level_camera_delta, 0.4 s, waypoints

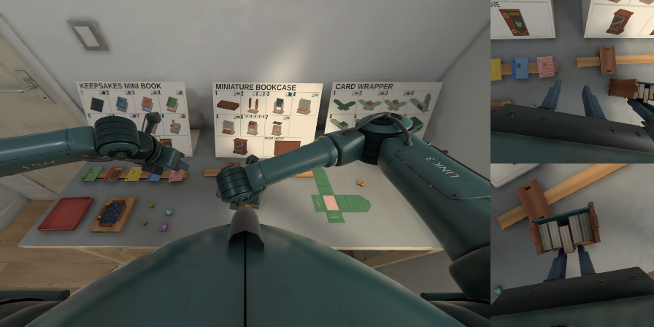R -7 466 254, 8 92 37, 98 1 -21, 22. L -205 383 318, 13 89 43, 96 0 -29, 40. Base. Head 0 50. Camera 541, 0 76 65, 100 0 0

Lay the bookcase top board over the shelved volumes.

R498500496500501500506 L500501500 B500499500
